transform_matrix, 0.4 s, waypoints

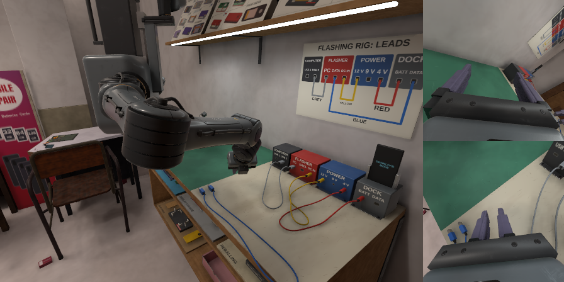R 403 -169 83, 3 67 -74, 100 -3 1, 22. L 410 258 104, 98 -19 -7, -13 -87 47, 94. Base. Camera 256 -880 478, 6 93 -36, 100 -8 -3
right matrix: 0.018 0.999 0.028 0.403 0.743 -0.032 0.668 -0.169 0.669 0.009 -0.743 0.083; gripper: 0.022
left matrix: 0.151 -0.131 0.980 0.410 0.456 -0.870 -0.186 0.258 0.877 0.475 -0.072 0.104; gripper: 0.094
base: 0.000 0.000 0.000

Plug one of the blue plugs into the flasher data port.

right matrix: -0.195 0.965 -0.177 0.340 0.718 0.264 0.645 -0.206 0.668 -0.001 -0.744 0.077; gripper: 0.019
left matrix: 0.155 -0.126 0.980 0.411 0.452 -0.873 -0.184 0.258 0.878 0.471 -0.079 0.104
